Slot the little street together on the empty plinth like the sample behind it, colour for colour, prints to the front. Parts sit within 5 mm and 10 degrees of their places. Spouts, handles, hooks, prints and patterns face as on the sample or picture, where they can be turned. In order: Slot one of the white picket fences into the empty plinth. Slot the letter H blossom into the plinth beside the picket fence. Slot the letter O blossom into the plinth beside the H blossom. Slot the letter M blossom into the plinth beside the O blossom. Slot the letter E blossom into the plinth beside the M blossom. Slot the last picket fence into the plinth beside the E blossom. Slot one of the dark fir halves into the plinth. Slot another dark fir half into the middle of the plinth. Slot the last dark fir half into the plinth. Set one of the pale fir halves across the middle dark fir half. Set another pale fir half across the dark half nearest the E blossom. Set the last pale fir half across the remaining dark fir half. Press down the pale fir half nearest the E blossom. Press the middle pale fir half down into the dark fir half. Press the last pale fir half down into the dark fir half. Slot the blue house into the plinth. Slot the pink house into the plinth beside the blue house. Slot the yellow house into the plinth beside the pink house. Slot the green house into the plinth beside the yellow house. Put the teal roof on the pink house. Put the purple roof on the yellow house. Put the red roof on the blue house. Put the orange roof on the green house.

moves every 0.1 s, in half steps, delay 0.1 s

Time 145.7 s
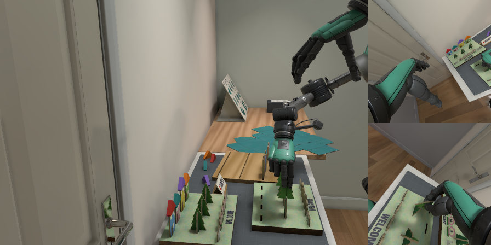C515 R573622510499600495469495405000t515539625i525552626m507554625r490543556l478542551e626571605 L574532442500600501598500481096t515512623i521394624m504394625r487393622l472396602e647543406

R500514500
R500512500
Rt503514495i497491496m499494498
hold
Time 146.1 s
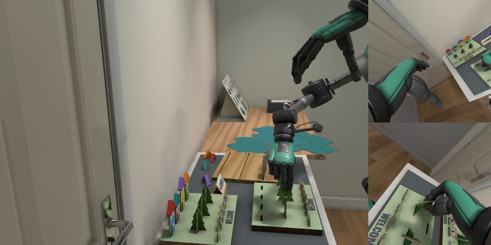C515 R573625510499600495469495405000t515539624i525552626m507554625r490543556l478542551e627572604 L574532442500600501598500481096t515512623i521394624m504394625r487393622l472396602e647543406

hold
Rt502507498i499496499m500497499
Rt500501500i501500500m501500500
Rt500499500i500501500m500501500
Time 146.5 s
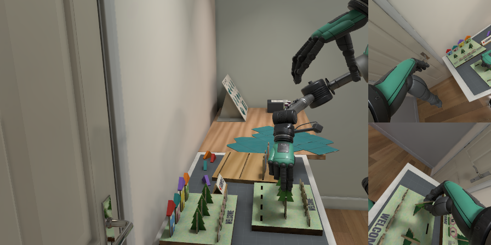C515 R573625510499600495469495405000t515538625i524552626m506554625r490543556l478542551e627572604 L574532442500600501598500481096t515512623i521394624m504394625r487393622l472396602e647543406

Rt500499500i500501500m500502500
Rt500498500i500502500m500503500
R500500500t500497500i500503500m500503500
R500498500t500493500i500512501m500507500r500498503l501498502
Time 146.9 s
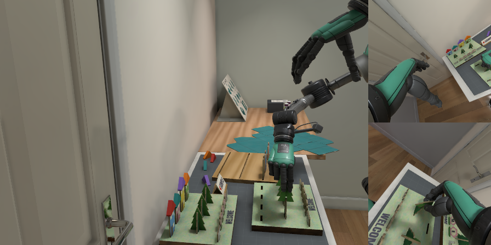C515 R573625510499600495469495405004t515536625i525554626m507557625r490543556l478542551e627572604 L574532442500600501598500481096t515512623i521394624m504394625r487393622l472396602e647543406

Rt500495500i499509500m500505500r500499503l500499503
Rt500497500i499505499r500498507l501498506
Rl500499503
Rr500500504l500500502
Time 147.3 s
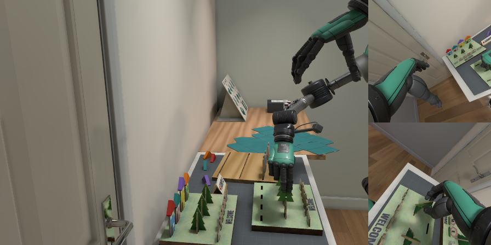C515 R573625510499600495469495405017t515531625i524562626m507562626r490541561l478540555e627572604 L574532442500600501598500481096t515512623i521394624m504394625r487393622l472396602e647543406

Rr500500502l501499503
Rr500500502
hold
Rr500500501l500500501
Rr500499501l500500501
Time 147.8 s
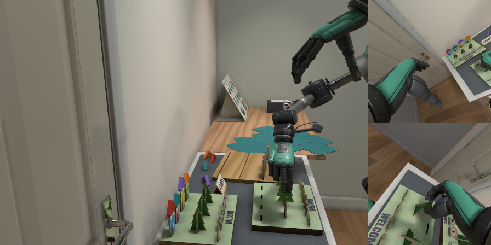C515 R573625510499600495469495405017t515531625i524562625m507562626r490541566l479539559e627572604 L574532442500600501598500481096t515512623i521394624m504394625r487393622l472396602e647543406

hold
R500494500
R500482500
R500470500
R500462500
R501458506500508500500
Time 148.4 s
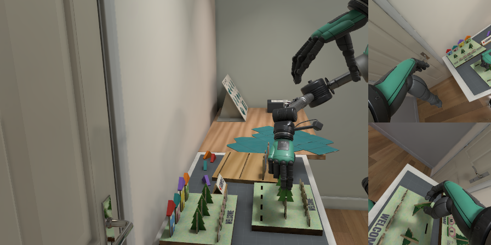C515 R573623510499600495469495405017t515531625i524562625m507562626r490540566l479539560e626571605 L574532442500600501598500481096t515512623i521394624m504394625r487393622l472396602e647543406

R501458515496520501500
R502466529493534503500
R501478545491548506500
R502488558488556508500
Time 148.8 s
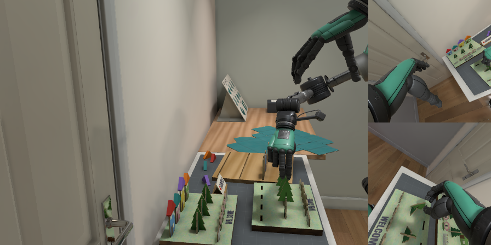C515 R573615511498600494461493408017t515531625i524562625m507562626r490540566l479539560e627569610 L574532442500600501598500481096t515512623i521394624m504394625r487393622l472396602e647543406

R504496562488560508500
R504502562490560508500
R502504560492560511500
R502508560494560511500
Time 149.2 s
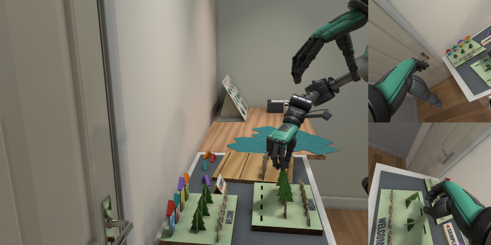C515 R573613524488599488426483435017t515531625i524562625m507562626r490540566l479539560e637575621 L574532442500600501598500481096t515512623i521394624m504394625r487393622l472396602e647543406

R502510558495560513500
R502514558497560514500e540538502
R500516557497560514500e534536493
R501522555500560512500e530536484
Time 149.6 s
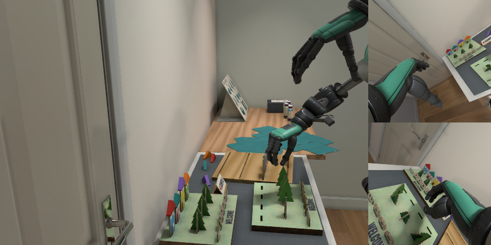C515 R573614536475596491408473471017t515531625i524562625m507562626r490540566l479539560e647583624 L574532442500600501598500481096t515512623i521394624m504394625r487393622l472396602e647543406

R502526551501560513500e526536475
R502528539501552513500
R501528525502540509500
R501522513503526505500
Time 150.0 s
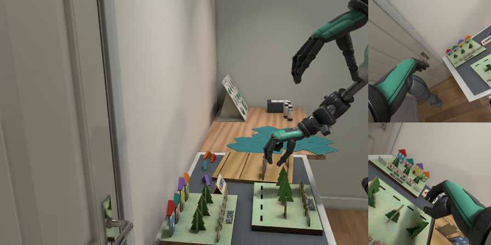C515 R573618547465594502407465510017t515531625i524562625m507562626r490540566l479539560e653590620 L574532442500600501598500481096t515512623i521394624m504394625r487393622l472396602e647543406

hold
hold
R500502500
R500502500500500500500
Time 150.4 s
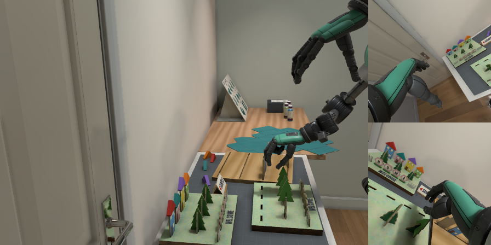C515 R573621549463593507410462520017t515531625i524562625m507562626r490540566l479539560e653592617 L574532442500600501598500481096t515512623i521394624m504394625r487393622l472396602e647543406

R500500500
Rt505502500i501505501m500501500
Rt528514496i502526501m500512504r500500505l500500501
Rt546532484i503552493m500544504r499510535l500500514
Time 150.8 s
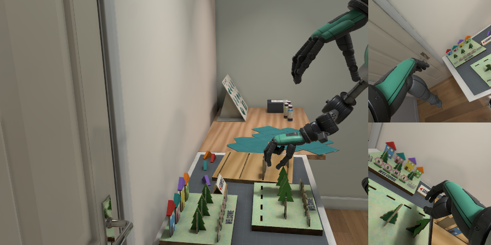C515 R573621549463593507410462520017t515531625i524563625m507562626r490540566l479539560e653592617 L574532442500600501598500481096t515512623i521394624m504394625r487393622l472396602e647543406

Rt545548468i502564480m499572490r494552554l492522540
Rt521555457i501555472m498569479r493596531l483565537
Rt496546461i500529480m498547475r494590502l481578514
Rt489527477i500513488r497557478l487562487
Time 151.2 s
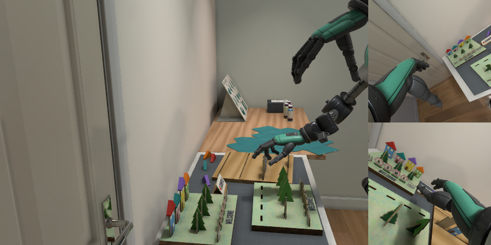C515 R573621549463593507410462520038t569577597i527630610m506630621r486586621l473559600e653592617 L574532442500600501598500481096t515512623i521394624m504394625r487393622l472396602e647543406

Rt491511492i500505494m499509491l496527483
Rt495503499m499504495r500508492l500510491
R500504500t497501501
R500514500t498501500
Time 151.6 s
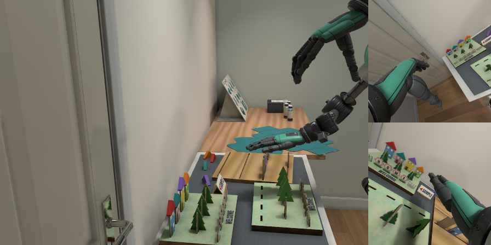C515 R573621549463593507410462520029t557603574i527643597m504652604r483643600l459621587e653592617 L574532442500600501598500481096t515512623i521394624m504394625r487393622l472396602e647543406

R500528500
R500542502t501500500
R500554502
R500564500500500502500e507508493
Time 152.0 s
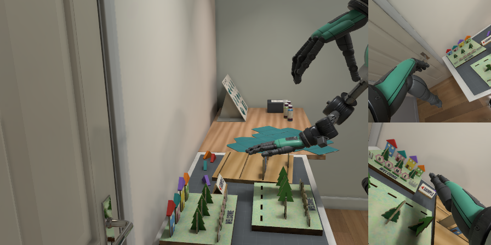C515 R572626549463593507410462520030t556604574i527644596m504653602r483645598l460623585e655593616 L574532442500600501598500481096t515512623i521394624m504394625r487393622l472396602e647543406

R500564500t499500500e506506493
R498558502t498501500
R498546502
R500534502t499500500
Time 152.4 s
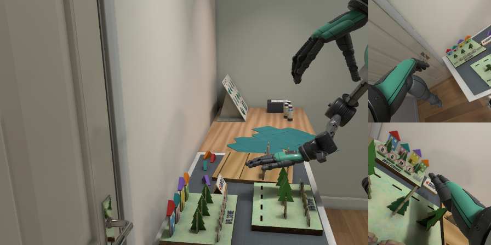C515 R572639549462592507410462520030t557603574i527644596m504653602r483645598l460623585e656595615 L574532442500600501598500481096t515512623i521394624m504394625r487393622l472396602e647543406

R502522500
R500516500
R500516500
R500518500
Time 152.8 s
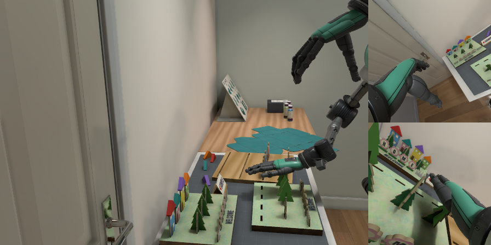C515 R572645550462592507410462520030t556604574i527644596m504653602r483645598l460623585e657596614 L574532442500600501598500481096t515512623i521394624m504394625r487393622l472396602e647543406

R500522500t500501500
R498522500
R500522500
R500524500
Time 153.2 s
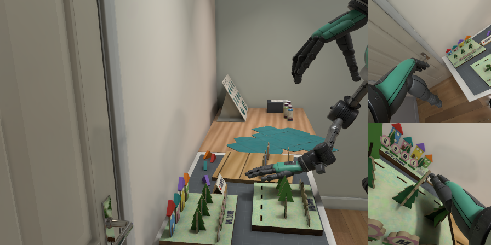C515 R572648549462592507410462520030t556604574i527644596m504653602r483645598l460623585e657596613 L574532442500600501598500481096t515512623i521394624m504394625r487393622l472396602e647543406

R500522500
R500516500
hold
R502508500
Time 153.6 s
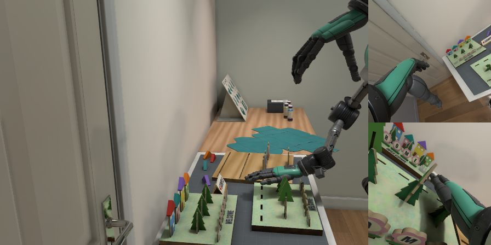C515 R572651549462592507410462520030t556604574i527644596m504653602r483645598l460623585e658597612 L574532442500600501598501481096t515512623i521394624m504394625r487393622l472396602e647543406

hold
hold
R500496502
R502482502e494494507
R500464500e492492511
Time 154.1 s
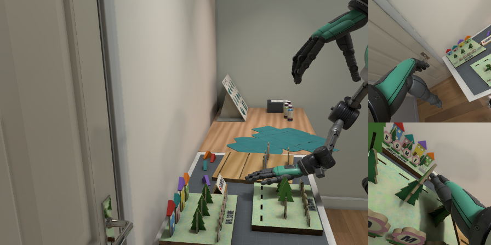C515 R572651549463593507409462520030t556604574i527644596m504653602r483645598l460623585e658597612 L574532442500600501598500481096t515512623i521394624m504394625r487393622l472396602e647543406

R499448494e490492508
R496434481e486494497
R491428463e477496481
R487456436e469502451
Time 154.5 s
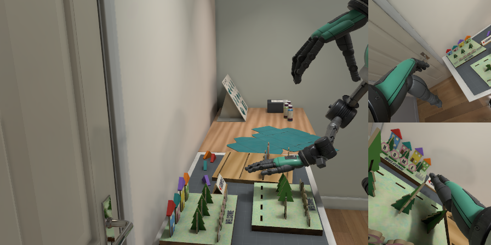C515 R571640547462592507410462520030t556604574i527644596m504653602r483645598l460623585e656596613 L574532442500600501598500481096t515512623i521394624m504394625r487393622l472396602e647543406

R482492417e468508428
R486520421
R490532441
R495534466
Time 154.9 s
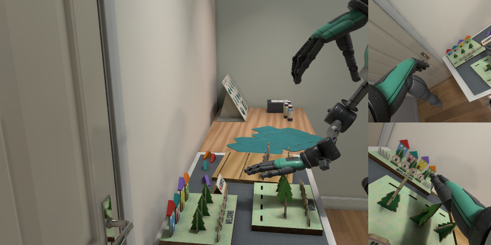C515 R569638534462592507410462520030t556604574i527644596m504653602r483645598l460623585e650597601 L574532442500600501598500481096t515512623i521394624m504394625r487393622l472396602e647543406

R497528483
R499522496
R500518500
R498516500
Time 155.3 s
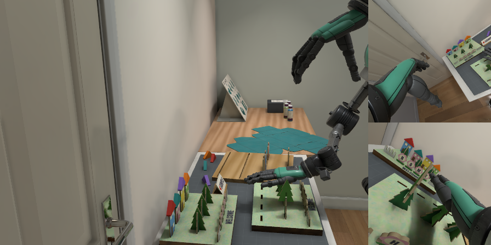C515 R568644529463592507410462520030t556604574i527644596m504653602r483645598l460623585e650598595 L574532442500600501598500481096t515512623i521394624m504394625r487393622l472396602e647543406

R498520498
R498522500
R500524500
R500524500
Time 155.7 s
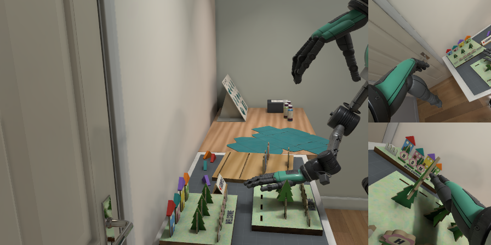C515 R567648529462592507410462520030t556604574i527644596m504653602r483645598l460623585e650598594 L574532442500600501598500481096t515512623i521394624m504394625r487393622l472396602e647543406

R500522500
R500518502
R500512502
R500508500
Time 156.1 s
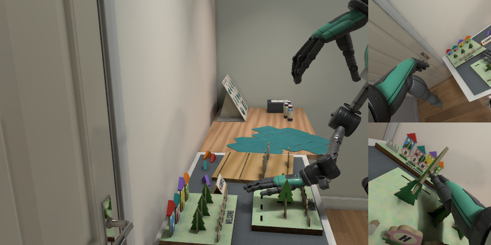C515 R567651528463592507410462520030t556604574i527644596m504653602r483645598l460623585e651598593 L574532442500600501598500481096t515512623i521394624m504394625r487393622l472396602e647543406

hold
hold
hold
R500496502e495496505
R502484502
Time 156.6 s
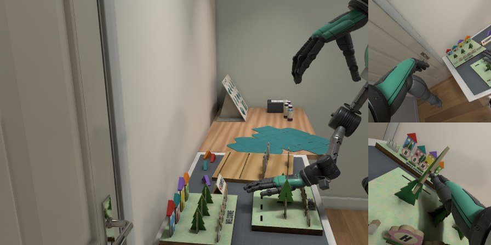C515 R567651528463593507410462520030t556604574i527644596m504653602r483645598l460623585e651598593 L574532442500600501598501481096t515512623i521394624m504394625r487393622l472396602e647543406

R500468502
R500454500
R499438496
R497426485
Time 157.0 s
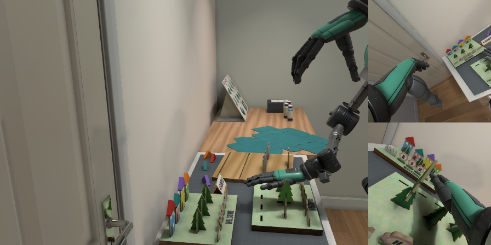C515 R567645528463592507410462520030t556604574i527644596m504653602r483645598l460623585e650598595 L574532442500600501598500481096t515512623i521394624m504394625r487393622l472396602e647543406

R493422466e475486481
R489430447e468484459
R488462430e467482442
R487498424e465476434
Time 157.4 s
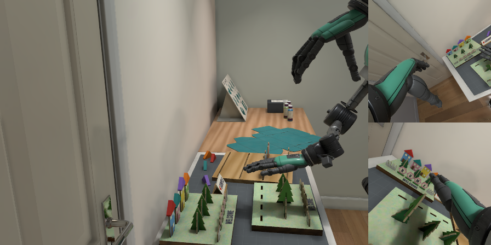C515 R566630521462592507410462520030t556604574i527644596m504653602r483645598l460623585e646595591 L574532442500600501598500481096t515512623i521394624m504394625r487393622l472396602e647543406

R489524434e465472442
R491532453e474476456
R495532474e488488471
R497524487
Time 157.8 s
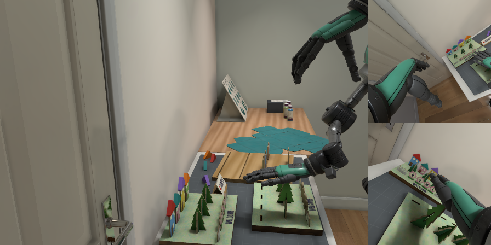C515 R564634509463592507410462520030t556604574i527644596m504653602r483645598l460623585e639591579 L574532442500600501598500481096t515512623i521394624m504394625r487393622l472396602e647543406

R499520496
R500516500
R500518502
R500522502
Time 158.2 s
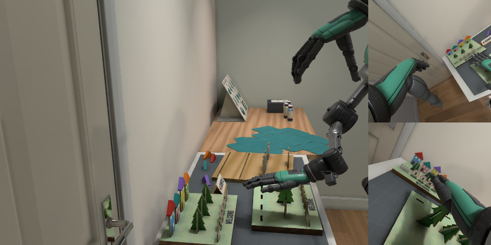C515 R563639507462592507410462520030t556604574i527644596m504653602r483645598l460623585e639590577 L574532442500600501598500481096t515512623i521394624m504394625r487393622l472396602e647543406

R502528502
R502530500
R500530500
R498528500
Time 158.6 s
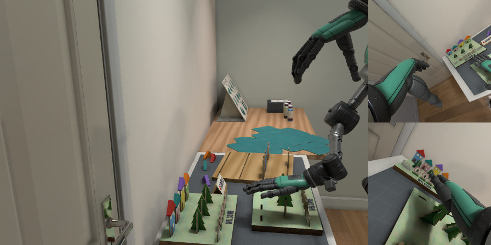C515 R564643508463593507410462520030t556604574i527644596m504653602r483645598l460623585e640591576 L574532442500600501598501481096t515512623i521394624m504394625r487393622l472396602e647543406

R498526500
R498528500
R498528500
R500528500
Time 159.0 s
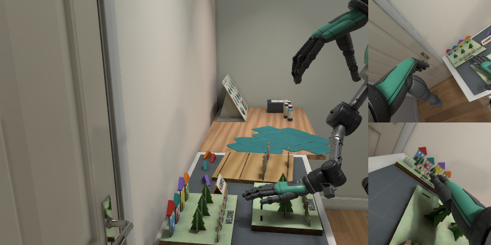C515 R563648507463593507410462520030t556604574i527644596m504653602r483645598l460623585e641591573 L574532442500600501598500481096t515512623i521394624m504394625r487393622l472396602e647543406

R500522502
R500514502
hold
R500506502
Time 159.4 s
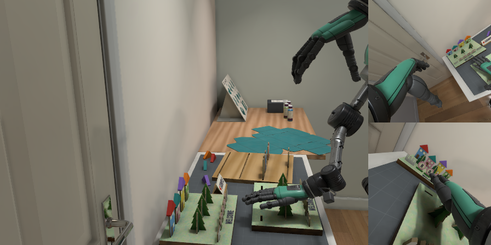C515 R563651507463593507410462520030t556604574i527644596m504653602r483645598l460623585e642591572 L574532442500600501598500481096t515512623i521394624m504394625r487393622l472396602e647543406

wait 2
R500494502
R502480502
R500460502e488494518
R500442502e483492521
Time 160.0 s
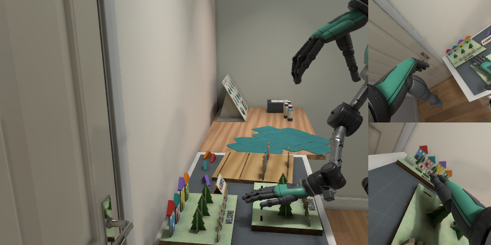C515 R563650507463593507409462520030t556604574i527644596m504653602r483645598l460623585e642592572 L574532442500600501598500481096t515512623i521394624m504394625r487393622l472396602e647543406

R500426500e483490523
R500418500e475482523
R500422498e469474520
R500434500e474476515
